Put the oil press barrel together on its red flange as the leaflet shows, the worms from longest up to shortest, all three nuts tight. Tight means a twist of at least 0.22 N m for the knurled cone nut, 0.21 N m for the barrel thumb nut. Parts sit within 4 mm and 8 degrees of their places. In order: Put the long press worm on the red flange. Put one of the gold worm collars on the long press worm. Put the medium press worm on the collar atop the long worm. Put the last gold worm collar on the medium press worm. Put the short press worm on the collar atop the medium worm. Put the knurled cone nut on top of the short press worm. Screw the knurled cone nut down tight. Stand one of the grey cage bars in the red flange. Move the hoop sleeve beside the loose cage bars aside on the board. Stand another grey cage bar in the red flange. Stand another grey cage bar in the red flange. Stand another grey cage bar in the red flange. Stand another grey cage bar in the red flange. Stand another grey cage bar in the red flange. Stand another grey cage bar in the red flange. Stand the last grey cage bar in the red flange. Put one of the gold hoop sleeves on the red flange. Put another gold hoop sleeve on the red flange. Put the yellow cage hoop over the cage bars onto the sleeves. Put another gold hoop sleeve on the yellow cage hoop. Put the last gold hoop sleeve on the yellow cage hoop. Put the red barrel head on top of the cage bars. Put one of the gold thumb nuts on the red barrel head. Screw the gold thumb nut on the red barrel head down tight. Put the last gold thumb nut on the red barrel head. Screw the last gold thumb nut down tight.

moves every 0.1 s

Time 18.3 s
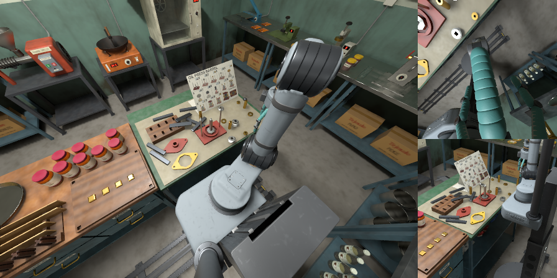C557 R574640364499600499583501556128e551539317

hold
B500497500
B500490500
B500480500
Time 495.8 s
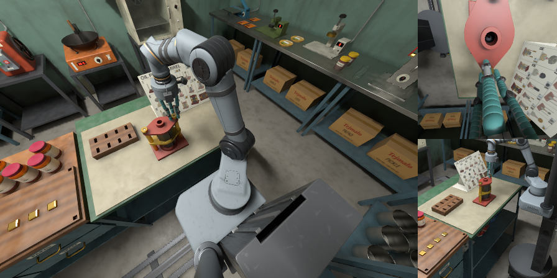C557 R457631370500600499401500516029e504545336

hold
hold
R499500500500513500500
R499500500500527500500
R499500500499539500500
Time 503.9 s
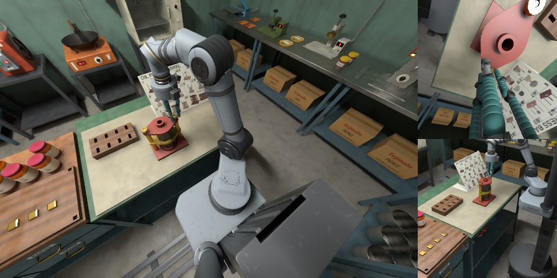C557 R457631370500600499405499468031e504544336

hold
hold
hold
hold
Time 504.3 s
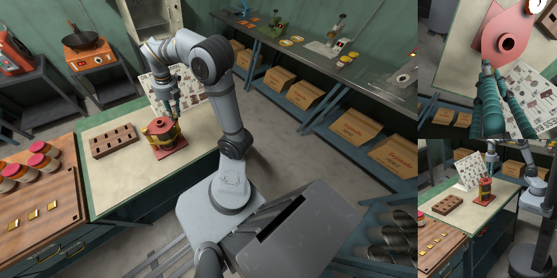C557 R458631370500600499405499468029e504544336

hold
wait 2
R498500500500512500500e501503501
R498500500500527500500
R498500500500540500500
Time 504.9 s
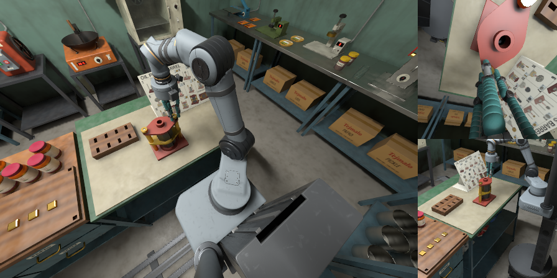C557 R457631370500600499401500487029e504545336

R498500500500548500500
R498500500500551500500
R498500500500552500500
R498500500500553500500
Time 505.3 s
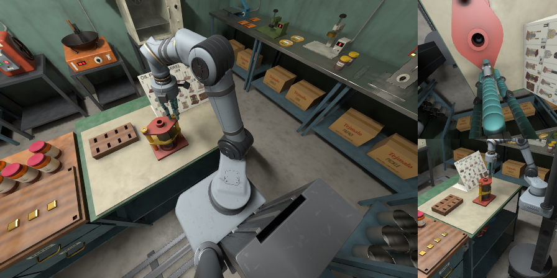C557 R457631370500600499418500557029e504544335

R498500500499553500500
R498500500499553500500
R498500500500553500500
R498500500500552501500e501501502
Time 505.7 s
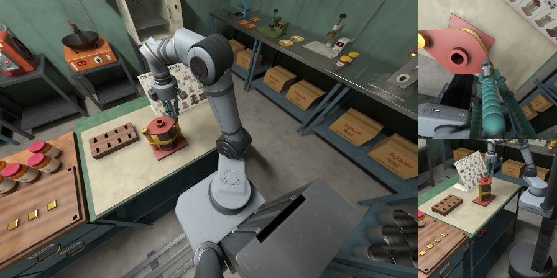C557 R457631370500600499483501599029e503544335

R498500501499552501500
R498500501499552501500
R498500501500552500500
R499500500500552501500
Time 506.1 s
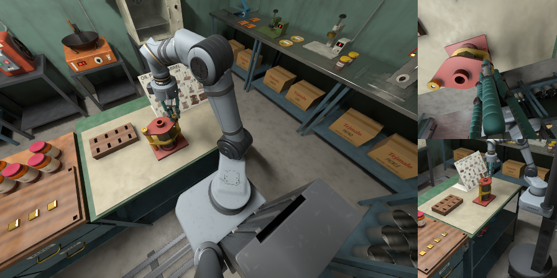C557 R457631370500600499557500582029e503544336

R499500500500553501500
R499500500499552500500
R499500500499552501500
R499500500500552501500
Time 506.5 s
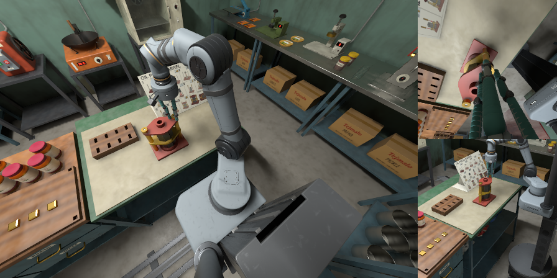C557 R457631370500600499598500517029e503544335

R499500500500552500500
R499500500500552500500
R499500500499552500500e501501501
R499500500499552500500
